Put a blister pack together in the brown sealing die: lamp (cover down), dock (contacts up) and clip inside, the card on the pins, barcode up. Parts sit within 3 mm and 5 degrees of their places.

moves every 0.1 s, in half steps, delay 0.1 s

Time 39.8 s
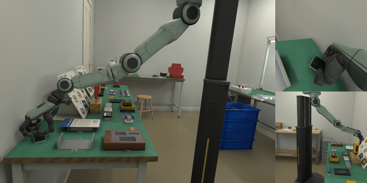C511 R392599451497600498419496442028t522524629i522589631m508553590r486548579e492510497

hold
R500500500t500502500i500498500
Rt501505500i501495500
Ri501495500
Rt500499500i501495500
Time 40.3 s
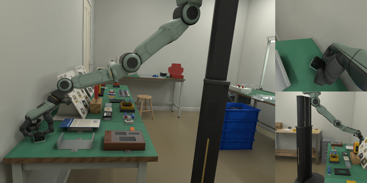C511 R392599451497600498419496442025t522526629i522587631m508553590r486548579e492510497

Rt500498500i500499500
Rt500502499i500497498m500500499r500500499
Rt500507498i500494497m500499496r500500496
Rt500509498i501492497
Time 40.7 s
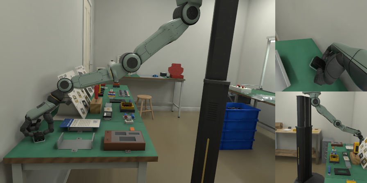C511 R392599451497600498419496442023t522526629i523583631m508553590r486548579e492510497

Rm500500496r500500496
Rt501509498i501492498m500500496r500500497
Ri501491498m500500496r500501497
Rm500500496r500501497
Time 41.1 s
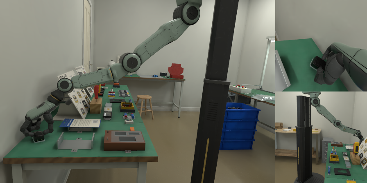C511 R392599451497600498419496442020t522528629i523582630m508552584r486548574e492510497

Rm500500496r500501497
hold
Rm500501497r500501497
hold
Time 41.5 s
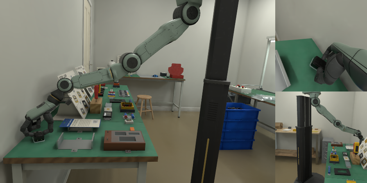C511 R392599451497600498419496442020t522528629i523582631m508552579r486549570e492510497

R499502497
Rm500501498r500502499
hold
hold
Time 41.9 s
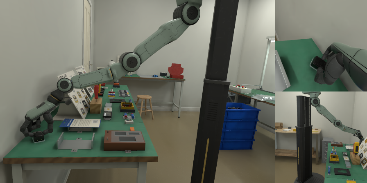C511 R392599450497600498419496442021t522529629i523582631m508554577r486551568e491509497

R502488501
R502472501
R503454499
R507438500500498500500
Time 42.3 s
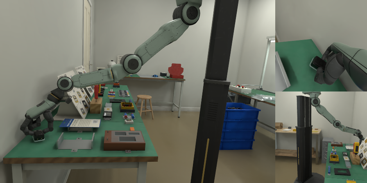C511 R392596450497600498419496442021t522528629i523582631m508554575r486552568e494512498

R526444498500492500500
R553464497500484500500
R573482496501478498500
R587490496499474497500
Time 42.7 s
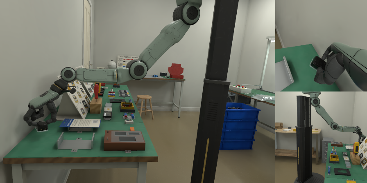C511 R396585450496600498422496438021t522528629i523582631m508554575r486552568e503521500

R598496494499470497500
R605502494499468497500
R605502494499466497500
R607502492499466497500
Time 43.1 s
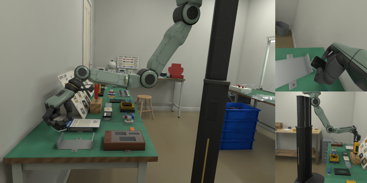C511 R416583449497600497436496424021t522528629i523582631m508554575r486552568e518531505

R607502492499468497500
R605502494499468497500
R605502494499468497500
R605502494499468497500
